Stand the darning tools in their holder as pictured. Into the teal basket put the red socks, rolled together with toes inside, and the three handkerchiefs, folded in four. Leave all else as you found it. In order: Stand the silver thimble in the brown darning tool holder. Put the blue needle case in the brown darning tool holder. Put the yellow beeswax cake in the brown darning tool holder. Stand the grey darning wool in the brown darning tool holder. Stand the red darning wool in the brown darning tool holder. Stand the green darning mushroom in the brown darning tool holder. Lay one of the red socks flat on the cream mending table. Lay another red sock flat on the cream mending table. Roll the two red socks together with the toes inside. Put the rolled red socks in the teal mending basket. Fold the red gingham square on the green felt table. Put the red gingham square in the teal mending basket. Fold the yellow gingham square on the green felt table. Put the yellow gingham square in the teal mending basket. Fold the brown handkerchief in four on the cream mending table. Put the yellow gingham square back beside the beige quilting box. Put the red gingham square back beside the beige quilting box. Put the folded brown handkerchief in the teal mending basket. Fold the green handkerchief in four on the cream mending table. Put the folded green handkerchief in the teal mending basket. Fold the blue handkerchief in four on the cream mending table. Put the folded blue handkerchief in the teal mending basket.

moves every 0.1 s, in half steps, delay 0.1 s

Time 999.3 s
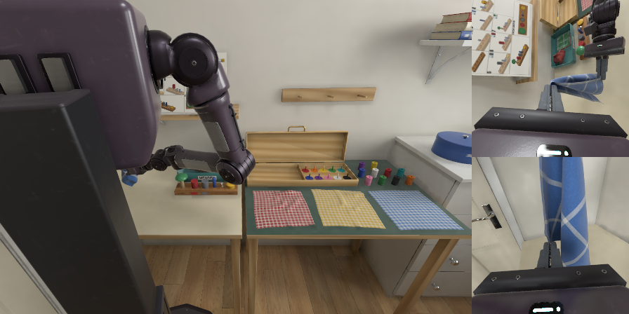C528 R375611444405523520521505598002e501577387 L366555455550562561490574433002e299531349

hold
hold
hold
R503498498
R510498497500500496500 L500502496498498501500
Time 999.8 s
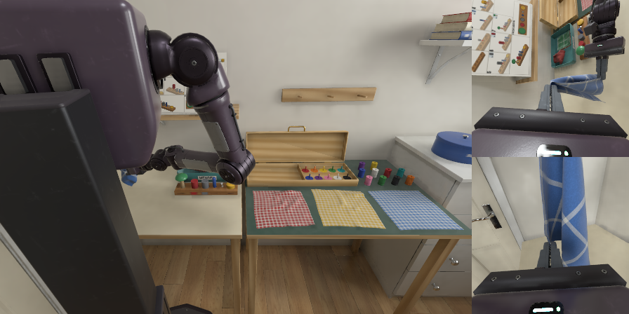C528 R375611444405523520521505598002e501577387 L366555455550562561490574433002e299531349

R516500495499500491500 L494506494497496502500
R519500496500500488500 L491508493495496503500
R520500495502500487500 L489508493493498504500
R520500495504500486500 L489510493493498504500
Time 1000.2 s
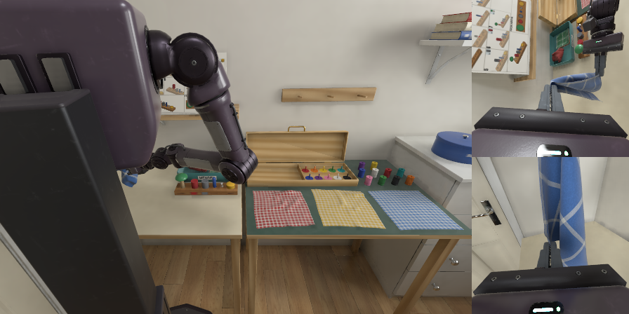C528 R377611444406529519522504598002e503577387 L365557455548564560491572431002e299530349

R522500494503500485500 L489512493493496504500
R524500493501500483500 L488514491493494504500
R525500495500500481500 L487516489491494505500
R525498495502500480500 L487518489491496505500
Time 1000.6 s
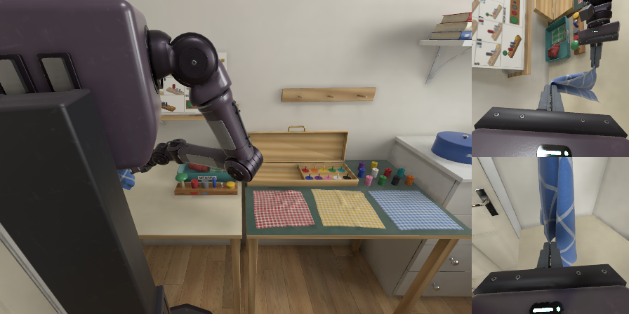C528 R382612443410539520522500598002e507575387 L362559454544568558491568427002e299529349

R526498494502500480500 L485518490491496505500
R526496494502500480500 L485520490490496506500
R527496495502500480500 L487522489490494506500
R527496495501500478500 L487524489490494503500
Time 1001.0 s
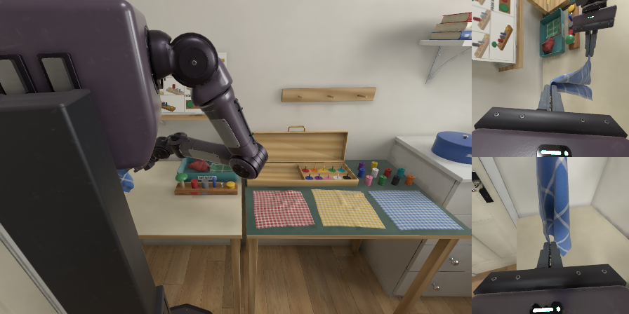C528 R387611442417552521522495598002e511573389 L358564452540574554491562422002e299529350

R526494494503500477500 L487524487490494503500
R525492492503498477500 L486524488490494506500
R525492495502498476500 L486526488490494506500
R525492495502500476500 L488528488490494506500
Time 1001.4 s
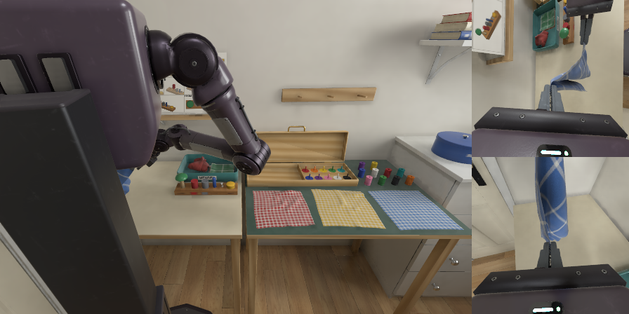C528 R392610441427565521520490598002e512572391 L354570450535579550493556417002e299529350

R524492493500500477500 L488530488490494506500
R522490494501500478500 L490528487490496506500
R523490496503500477500 L492528486490496506500
R522490494502500476500 L492530486490494506500e501504509
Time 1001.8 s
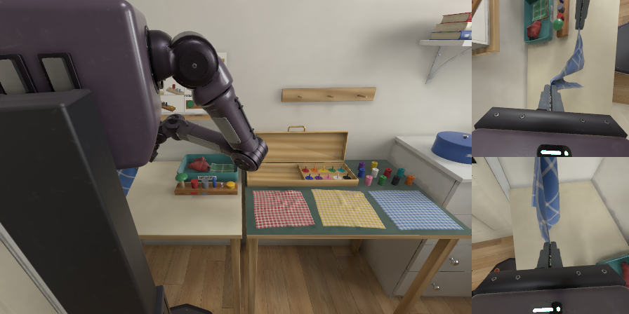C528 R397609440440577522518486597002e510572396 L351576448530584545494549413002e299531351

R520490495502500476500 L492530486490494506500e498496508
R519488496501500478500 L490530487490494506500e500498512
R519488496501498478500e448502538 L493530488489494504500
R514492496500498481500e457494549 L497524490493496504500
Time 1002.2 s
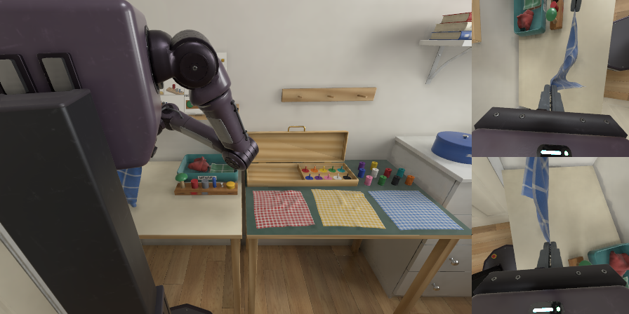C528 R401606439453585524515481597002e503573400 L349583445524589539496541409002e299530353

R505490497502498487500e470480564 L499518491495496503500e501500509
R501488495501498490500e496444604 L501516490495498503500e499494510
R511492496500500488500e506404636 L500516493495498503500e502498511
R517494497500502484500e493382634 L499520491493496504500
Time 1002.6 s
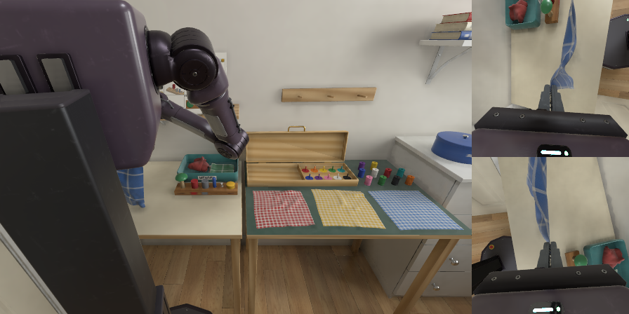C528 R402604439463589525512478597002e498568415 L348588443521591535497536407002e299530354

R516492495499500482500e473378616 L498526489493496504500
R511488496499498482500e460382593 L498526489493496504500
R513488495499500482500e454392571 L499526487493496504500e504506514
R511488496500500484500e454410548 L500522488493496504500e502500515
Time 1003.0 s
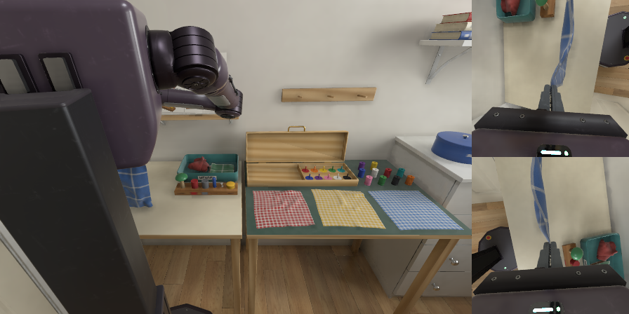C528 R405602439474593525509476597002e494542440 L347594442517594531499531405002e300532356

R511490496501500486500e458428532 L501518490493496504500e502504515
R510490497502500487500e462444522 L504518491495496503500
R509492499501500490500e469456514 L503514494497498502500
hold
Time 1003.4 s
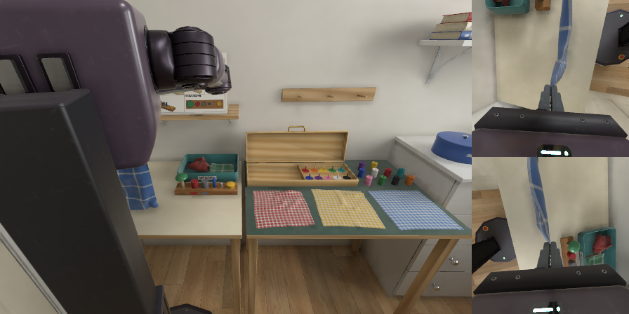C528 R407600438485595526507475596002e484526448 L347599440514595527501527404002e300532358

hold
L503498498
hold
hold
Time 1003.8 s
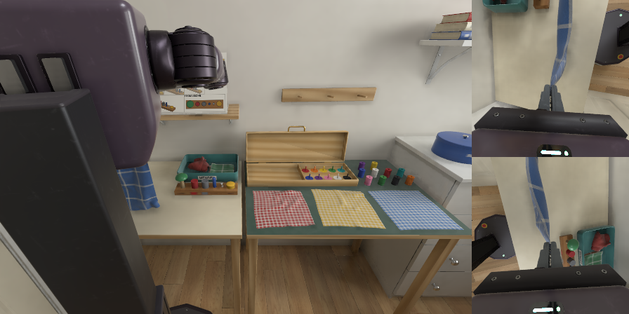C528 R407600439487596526506475597002e482523449 L347600440514596526501526403002e301532358

hold
L503498498
hold
hold
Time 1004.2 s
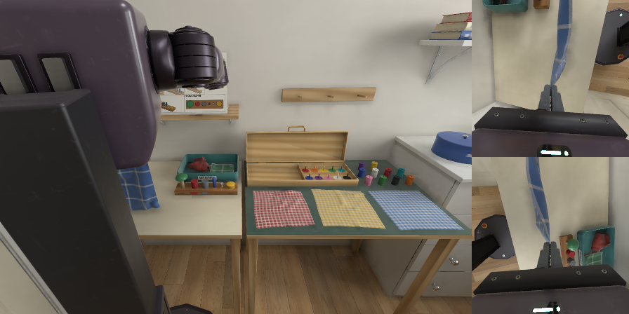C528 R407600439487596526506475597002e483523449 L347600440514596526501526403002e301532358

L504498500
hold
L503498498
hold
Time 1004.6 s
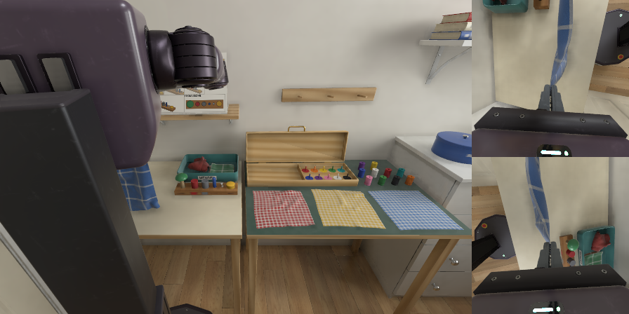C528 R407600439487596526506475597002e482523449 L347600440514596526501526403002e301532358

hold
hold
hold
hold
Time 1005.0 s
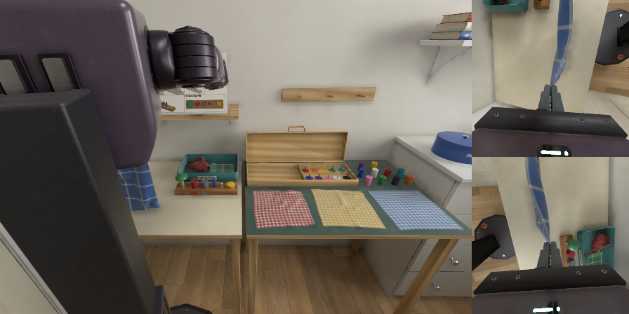C528 R407600439487596526506475597002e483523449 L347600440514596526501526403002e301532358

hold
hold
hold
hold
R510498482497500499500e499486503 L506498483497500499500e496490500
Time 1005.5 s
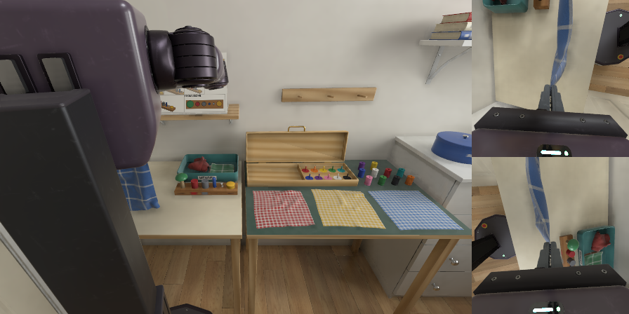C528 R407600439487596526506475597002e483523449 L347600440514596526501526403002e301532358

R517500467e499474505 L508498467496500500500e492480495
R517504462496500500500e499474505 L508502463496500500500e494484490
R516508465e496476505 L509508464496500500500
R512514477494498501500e504482502 L508514474493500500500
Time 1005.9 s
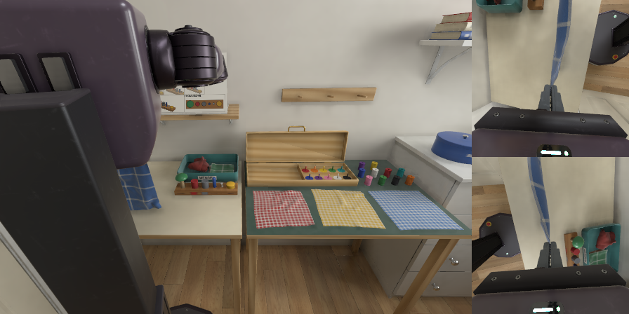C528 R410601432487596523506477597002e482519450 L348600434514596523501523403002e299529356

R508518490491498501500e509490499 L504516491491502501500
R503516510491498501500e513488502 L502514511493502500500e507510528
R500510523e513488502 L501510525496500500500e507504535
R496506533496500500500 L498506532496500500500e507496543
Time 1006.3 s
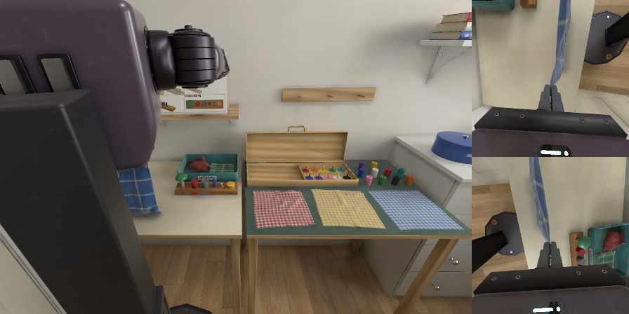C528 R411604432486597518505482598002e483516450 L349604434514597518501518402002e300530358

R496504537496500500500 L495504535496502500500e509496546
R496504540496498500500 L494504541496500500500e511498549
R493506544496498500500 L492506542496500500500e513498550
R492508546496500500500 L491506545497500502500e514494552
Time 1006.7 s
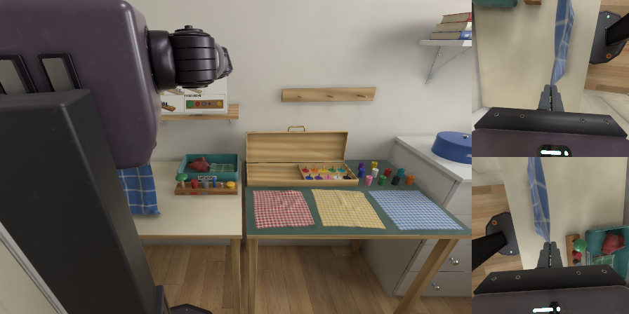C528 R409606441487598515504486599002e486515450 L347605442514598514500514401002e301530367

R492510546496500500500 L491508547497500502500e516490555
R494514550494500501500 L494512550494502501500e522486566
R497518553492498502500e503516498 L497518553491502501500e532492570
R500526558489498502500e498522497 L500526558491502501500e543504577
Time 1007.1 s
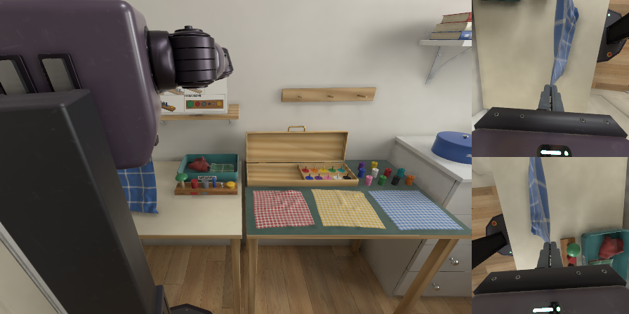C528 R407609452486599510504490599002e486515450 L345608453514599510499510400002e305527379

R503536561488498500500 L503536561488502500500e556506583
R504542562489498502500 L504542562488500500500e565500587
R506544557492498502500 L502542559492500502500e570500579
R505528532496500500500 L501524534497500502500
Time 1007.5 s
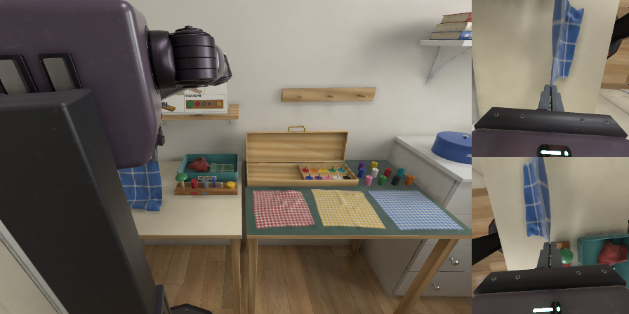C528 R407617466486599501503499600002e485519450 L345617467514599501498501400002e316527396

R502506508
hold
hold
hold
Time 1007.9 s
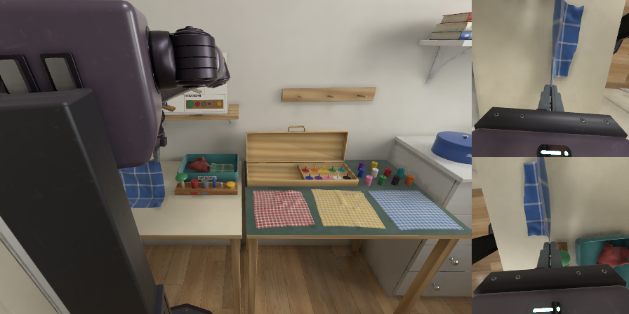C528 R408620469486599500503500600002e483521450 L345619470514599500498500400002e321528401

R503500501 L503500501
R504502502
hold
R503500498
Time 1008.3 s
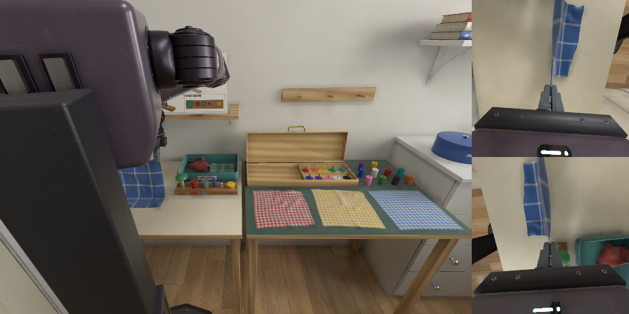C528 R408620469486599500503500600002e483521449 L345619471514599500498500400002e321528401

hold
hold
hold
R502498499
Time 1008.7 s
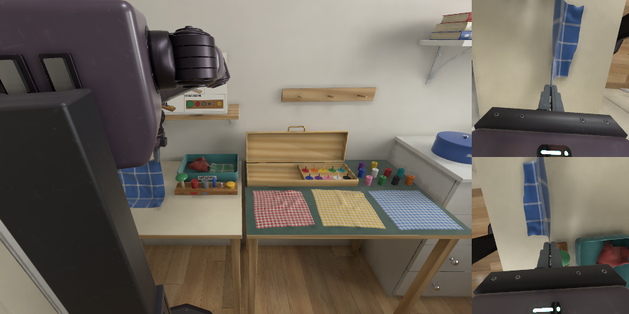C528 R408620469486599500503500600002e483521449 L345619470514599500498500400002e321528401

hold
hold
hold
R501478474507500500500 L502476471505500501500
R500458449512502500500 L502454448512498500500
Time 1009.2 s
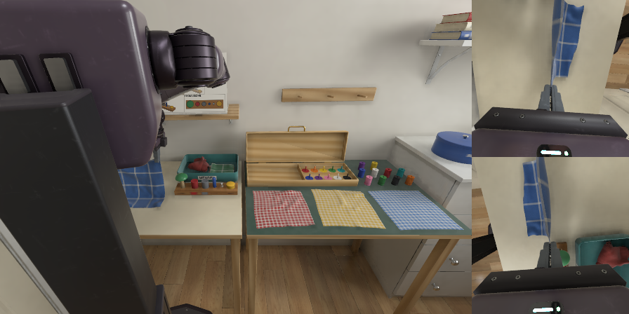C528 R408620469486599501503500600002e483521449 L345619470514599500498500400002e321528401

R502450436513502499500 L504442435513498499500
R504454435513502499500 L505442434513498499500
R507460440513502499500 L507448440513498499500
R508468447512502500500 L508456447513498499500
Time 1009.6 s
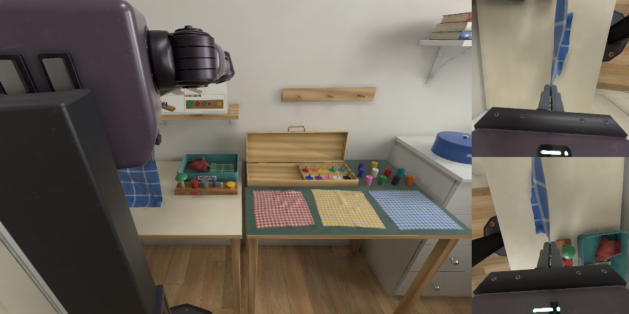C528 R408609455486598511504489599002e488518450 L345607456513598511500511401002e307525385

R508476454512502500500e492488502 L510462454511500498500
R508482458509500499500e488486503 L511470459509500499500
R506488466506500499500e488492503 L508480467507500500500
R505492476504500500500e494500501 L505486476504500500500
